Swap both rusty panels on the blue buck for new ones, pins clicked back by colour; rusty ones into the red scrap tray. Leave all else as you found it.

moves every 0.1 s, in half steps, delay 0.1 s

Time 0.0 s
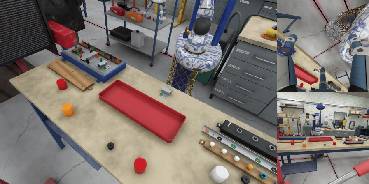C546 R537598524500600499597499476142t500418647i571541647m429541647e614531552

hold
Rt500506500i495497500m505497500
R500500500500498500500t500512500i490494500m510494500
Rt500511500i490494500m510494500
R500500500500498500500t500509499i491495499m509495499
Rt500506500i491495500m509495500
Rt500505500i490495500m510495500
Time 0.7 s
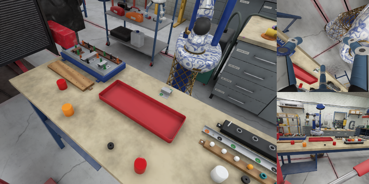C546 R537598524500600499597500477115t500434647i556532647m444532647e613531552

Rt500506500i490494500m510494500
Rt500507500i490494500m510494500
Rt500508500i490494500m510494500
Rt500508500i490494500m510494500
Rt500508500i490494500m510494500
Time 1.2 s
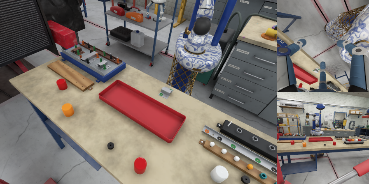C546 R537598524500600499597500477084t500444647i541524647m459524647e613531552

R498496496t500508500i490494500m510494500
R493488481502500504500t500508500i489494500m511494500e500492482
R486478455503502508500t500511500i489494500m511494500e503482457
R480470426506504514500t500512500i489494500m511494500e502472432
R474472394507502517500t500512500i489494500m511493500e496468408
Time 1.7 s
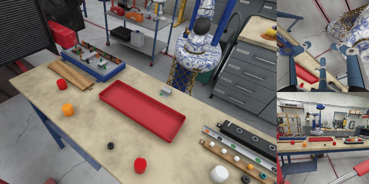C546 R535594515495600502597506476050t500460647i525515647m475515647e614528544

R472484366505500515500t500512500i493496500m507496500e488472387
R472504342503500511500t500513500i495497500m505497500e477480375
R477532324502498507500t500513500i496498500m503498500e465490367
R485562318t500502499i495497498m505497498e454500368
R494588329496498496500t500511495i483490491m517490491e448514378
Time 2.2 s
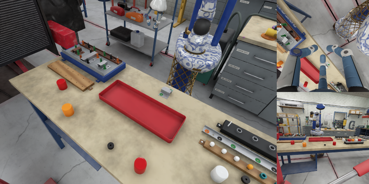C546 R529598473486599507596515477024t500477647i516510647m484509647e606524510

R506604342494498489500t500504500i500499500m501500500e443524390
R515608366491500486500t500508497i493495496m508496496e442530411
R521598393491502486500t500496502i508505504m492505504e449530431
R521576425491504486500t500498502e462524453
R517548454m493504503e476516473
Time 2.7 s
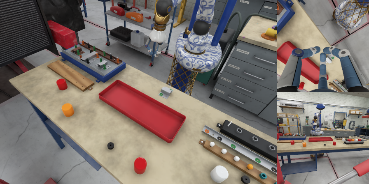C546 R532622442497600503597503476013t500482645i511506645m489507645e594530490

R506520481496502496500t500501501
R501504496
hold
hold
hold
B501497498
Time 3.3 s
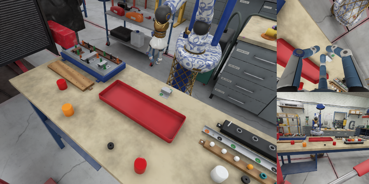C546 R534626438500600500597500475021t500482647i516509647m484509646e590532486

B502490495
B505481490
B507472485
B509463480
B510455476
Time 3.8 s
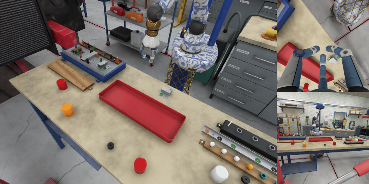C546 R519626442500600500596500471021t500482647i516509647m484509646e577532487

B512448472
B513443469
B514439468
B514435465
B514433464
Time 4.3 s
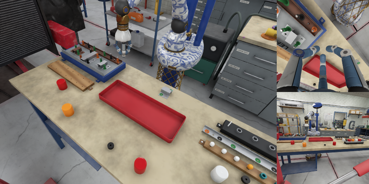C546 R477626456500600500592500460021t500482647i516509647m484509646e541532494

B515433464
B515433464
B514435465
B514437466
B513442469
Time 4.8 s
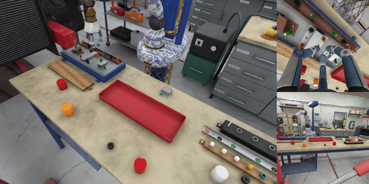C546 R432626478500600500586500448021t500482647i516509647m484509646e500532507

B512448472
B510455476
B509462479
B507470484
B506478488
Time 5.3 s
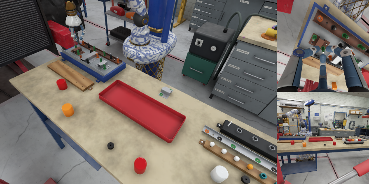C546 R405626495500600500581500441021t500482647i516509647m484509646e475532518

B503487493
hold
hold
hold
hold
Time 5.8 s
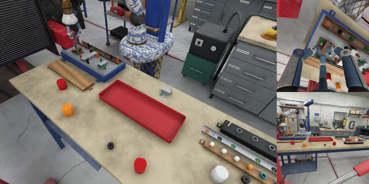C546 R401626497500600500580500440021t500482647i516509647m484509646e472532520

hold
hold
R498520499
R494540500
R494556500498498499500
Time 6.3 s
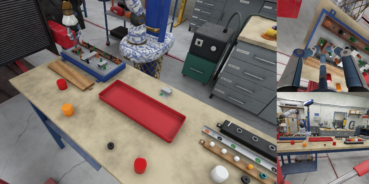C546 R401630497500600500580500440021t500482647i516509647m484509646e470533519

R496560499
R498552499
R500538500
R502520501
hold
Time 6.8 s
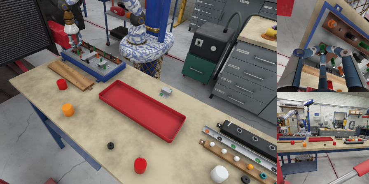C546 R400642497501600499581499441021t500482647i516509647m484509646e465536517

hold
R500498500
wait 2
Rt500505500i496497500m504498500
R497500501
Rt500506500i495497500m504498500
Rt500506500i495497500m504497500
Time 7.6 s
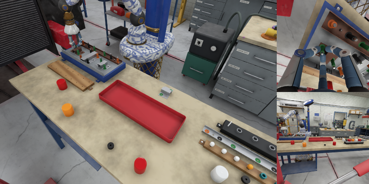C546 R400642497500600499581499441015t500485647i513508647m487508647e465536517

Rt500501500i495497500m504497500
Rt500505497i495497497m505497497
Rt500514492i484491489m515491490
Rt500522487i475486480m524486481
Rt500523486i473485478m527485479
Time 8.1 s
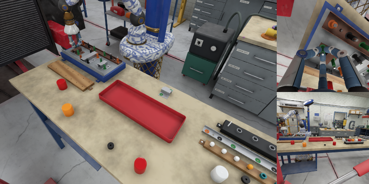C546 R400642497501600499581499441007t500489646i510505646m490506646e465536517

hold
hold
R501496498m526484479
R501488498
R500482500
R500482500
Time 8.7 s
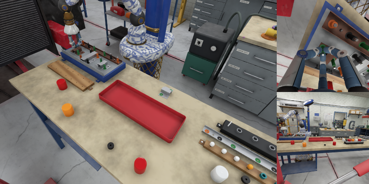C546 R400642497501600499581499441006t500489646i509505646m490506646e465536517

hold
Ri473488480
hold
Rt500519488i471493481m526482479
Ri472497482m525480479
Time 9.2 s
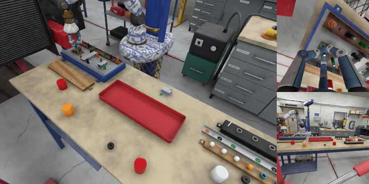C546 R400640497500600499581499441004t500493645i510498644m492510646e466536518

R500498500t500512493i477502489m518480484
R500484500t500511494i478504490m517480485
R498466499500502500500i477505490m517480485
R491446488500510500500i476506489
R480436472500520500500
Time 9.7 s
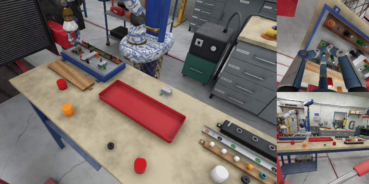C546 R399633496500600499579499438004t500492645i509500645m488507646e468534518

R462452444500526500500m521483483
R446478419500528500500t500512492i476499486m527486480
R434494405502530501500t500512493i486482486m525497486
R434504405500530500500t500513491i492482489m527496483
R443526414499532502500t500494505i514495509m503509504
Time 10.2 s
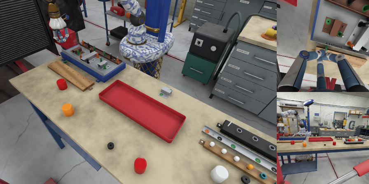C546 R387626479501600500562500422000t500499642i491507638m490495643e461541510

R452550426499532502500t500496505i513495509m504509504
R469566451499530502500m505508503
R485570478499524502500m509505500
R495554496t500504498i501493499m510501496
R500528500497504501500m510500496
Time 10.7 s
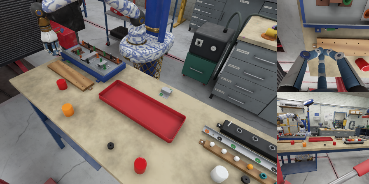C546 R378641465501600501541500409000t500493647i501506646m490501648e449559498

R500506500m509500496
hold
R500500500t500496499i508500500m497507500
Rt500492499m496507500
Rt500490501i508500500m495507500
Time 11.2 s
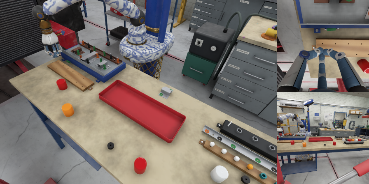C546 R378642465500600500540500408005t500490646i506505646m488506647e449558499

Rt500479506i507502500m494504500
Rt500479505i507503499m494504499
Rt500478504i506503499m494504499
Rt500478502i507504500m494504499
Rt500478500i509505501m492505500
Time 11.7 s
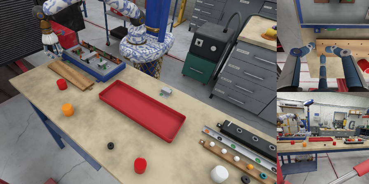C546 R378642465500600500540500409035t500462652i514508645m481511646e449558499

Rt500478498i510506501m491505500
Rt500478496i510506501m490505500
Rt500478495i510506501m490506500
Rt500478493i511506501m491505500
Rt500479491i510506500
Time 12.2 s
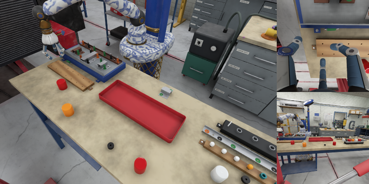C546 R378642465500600500540500409085t500423647i530518647m466520647e449558499

Rt500482492i507504500m496502500
Rt500487493i511507501m491505501
Rt500488493i527515500m474515500
Rt500488491i543524492m458525492
Rt500489491i544525486m456525486
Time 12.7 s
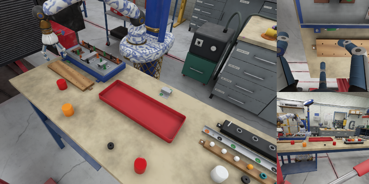C546 R378642465500600500540500409142t500398634i561535647m439535647e449558499

Rt500492493i533520482m466519482
Ri519511486m481511486
Rt500494494
hold
Rt500499498
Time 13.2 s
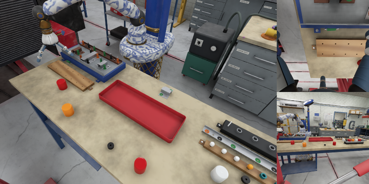C546 R378642465500600500540500409142t500391628i594554629m406554630e449558499

Rt500500499i496498504m504498504
Ri490494509m510494509
Ri487493510m513492510
Ri486492510m514492510
Ri486492508m514492508
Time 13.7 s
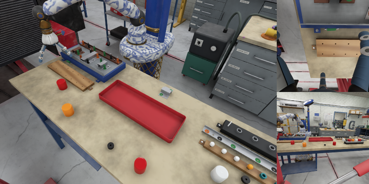C546 R378642465500600500540500409142t500392627i584549638m417548639e449558499

Ri486492507m514492507
Ri485492506m515492506
Ri485491505m515491505
Ri485491504m515491504
Ri485491503m513492502
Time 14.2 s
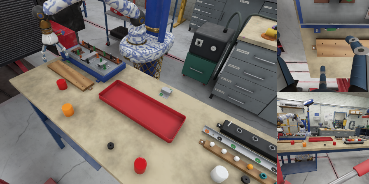C546 R378642465500600500540500409142t500392627i560534649m441534649e449558499

Ri488493501m510494501
Ri491495500m508495500
Ri493496499m507496499
Ri496498500m503498500
R502498501503506499500i497498500m503499500
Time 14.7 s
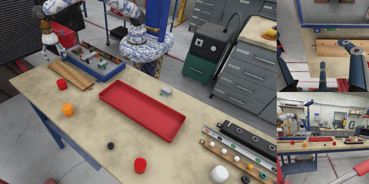C546 R378642465500600500540500409127t500392627i545526649m454526650e449558499

R506496502504512499500i497499500m503499500
R509494503509518499500
R513492505511524498500
R514492503513528498500i499499499m501499499
R513492505513528498500m501499499
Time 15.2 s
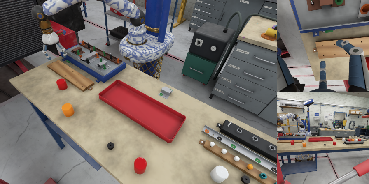C546 R381641466502600508523507403122t500392627i542525649m457525649e450559495

R515492505513528498500i499499499m501499499
R514494507513530498500i498499499m502499499
R513500505513530498500i498499499m502499499
R513506505513528498500i498499499m502499499
R513510505513528498500i498499499m502499499
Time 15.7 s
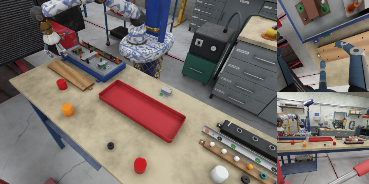C546 R385640468507598518497519402118t500392627i540523648m460523648e451562491

R513512505513528498500i498499499m502499499
R513512505513530498500i498499499m502499499
R513512507513530498500
R514510507513528498500
R515512505513528498500
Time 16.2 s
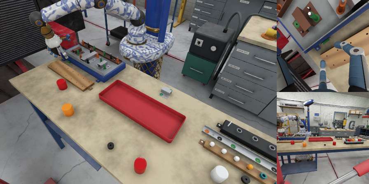C546 R389643470515595528471531409114t500392627i537522646m462522647e450568488

R513512505513528498500
R513512505513528498500
R511510504511526498500
R511510504511524500500
R509506505509518499500
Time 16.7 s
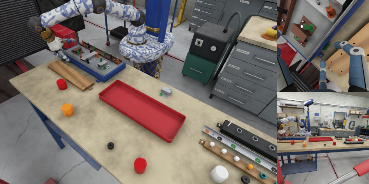C546 R392646471524591534451541423114t500392627i537522646m462522647e448573486

R506504502504512499500
R504502501503506499500
hold
R500500500500500500500
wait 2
R503510503
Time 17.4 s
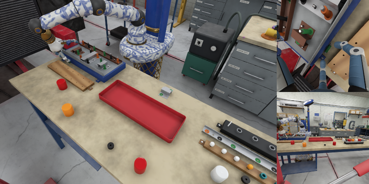C546 R393647471526590535447543427114t500392627i537522646m462522647e448575486

R506522506
R506528506
R506530506
R506526506
R505518504
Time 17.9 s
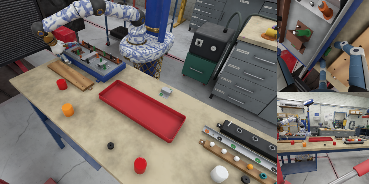C546 R394653473526590535447543427114t500392627i537522646m462522647e448575485

hold
R500502500
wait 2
Rm504497500
Ri497498500m504498500
Rm504498500
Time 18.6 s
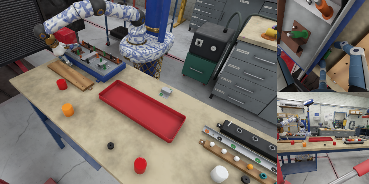C546 R395655473526590534447543427112t500392627i537521646m464521647e449575485

Rm504498500
Rm504498500
Rm504498500
Ri499500501m504498500
Rm503498500
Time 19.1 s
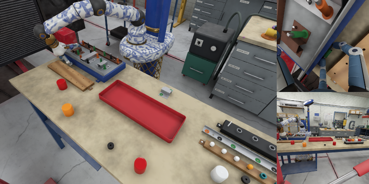C546 R395655473526590535447543427106t500392627i534520646m469518647e449575485

hold
hold
R499494497m502499500
R496488494m503498500
R494482492m501499500
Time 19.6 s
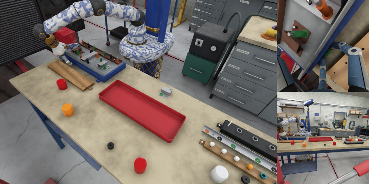C546 R394654472526590534447543427103t500392627i534520647m473516647e448575485

R494480487498502499500
R492478480
R494482475497500501500
R497488465494500504500
R502496458492500506500
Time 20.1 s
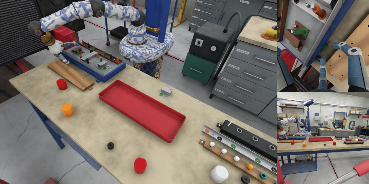C546 R393649466525591532446541427103t500392627i534520647m473515647e447577485

R505500455492500506500
R506502453492500506500
R507502456492500506500
R506502460494500504500
R504502465494500504500
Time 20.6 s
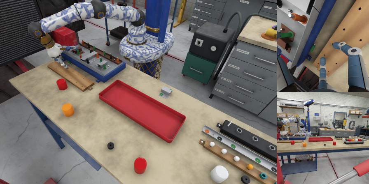C546 R394649455521594526444533424103t500392627i534520647m473515647e449579482

R503500473
R503498486497500501500
hold
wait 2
Ri503501499m496502500
Ri503502499
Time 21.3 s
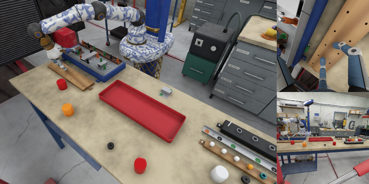C546 R395650451519595524444531423103t500392627i534520647m473516647e449580482

Rm496502500
Ri502501500m496503500
Rm496503500
Rm496503500
Rm496502500
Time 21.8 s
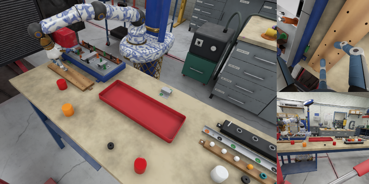C546 R395650451519595524444531423111t500392627i537521647m466520647e449580482

hold
Rm498501500
hold
hold
R498498518503500499500
R497498539506500496500
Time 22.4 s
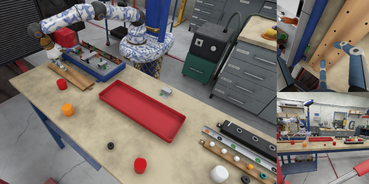C546 R395650452520595525444532424113t500392627i537521647m463521647e449579482

R496496554509500493500
R495496562511500493500
R499502563511500493500e501488504
R501508558509500493500
R504514544
